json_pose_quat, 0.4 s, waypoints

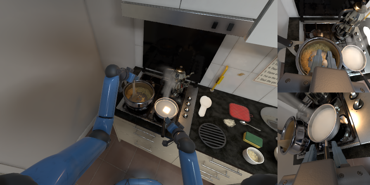R 463 -196 201, 82 8 -57, -32 -76 -56, 42. L 691 22 367, 57 -47 -68, -64 -77 0, 14. Base. Head 0 50. Camera 107 1 911, 64 0 -77, 0 -100 0
{"right": {"position": [0.463, -0.196, 0.201], "rotation": [0.191, -0.838, 0.289, -0.421], "gripper": 0.042}, "left": {"position": [0.691, 0.022, 0.367], "rotation": [0.134, 0.863, -0.311, 0.376], "gripper": 0.014}, "base": [0.000, 0.000, 0.000], "head": [0.001, 0.872]}

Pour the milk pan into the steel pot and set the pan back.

{"right": {"position": [0.463, -0.197, 0.201]}, "left": {"position": [0.672, -0.042, 0.366], "rotation": [0.135, 0.863, -0.311, 0.375], "gripper": 0.000}, "head": [0.004, 0.871]}
